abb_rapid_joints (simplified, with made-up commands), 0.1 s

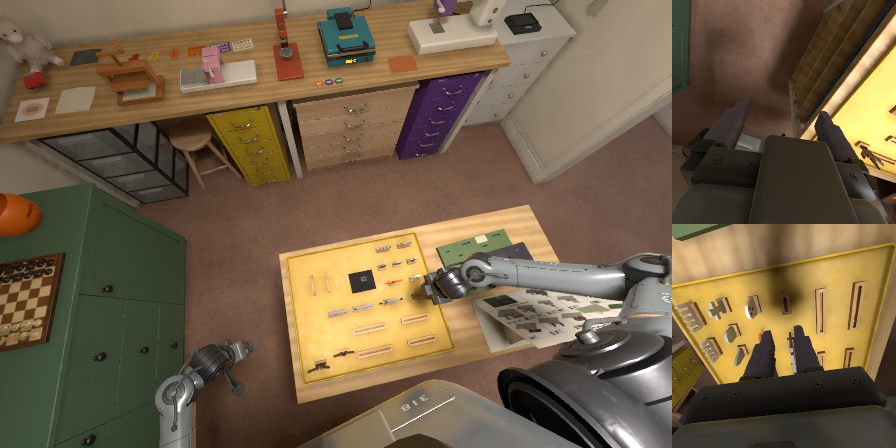R joints -6 67 -55 109 -34 -39 19, 175 -353 158, 0 0 -100, -98 17 0, 28. L joints -25 19 3 103 -57 -67 65, 241 300 158, 0 0 -100, 7 -100 0, 93. Torso joints 724. Base. Head -23 69. Camera 211 -22 1051, 33 -14 -93, -39 -92 0
T_ROB_R: MoveAbsJ [-5.8,66.8,-55.1,108.7,-34.4,-39.3,18.9], v10, fine, tool0;
T_ROB_R: g_MoveTo 27.8;
T_ROB_L: MoveAbsJ [-24.8,19.4,3.0,102.7,-57.5,-67.4,64.7], v10, fine, tool0;
T_ROB_L: g_MoveTo 93.5;
Set_torso [723.9];
Set_base [0.0,0.0,0.0];
Set_head [-22.9,68.8];

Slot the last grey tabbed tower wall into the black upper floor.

T_ROB_R: MoveAbsJ [-3.5,58.7,-55.8,107.0,-37.5,-45.6,20.4], v400, fine, tool0;
T_ROB_L: MoveAbsJ [-24.8,19.4,3.0,102.6,-57.5,-67.4,64.7], v10, fine, tool0;
Set_base [0.0,-0.2,0.0];
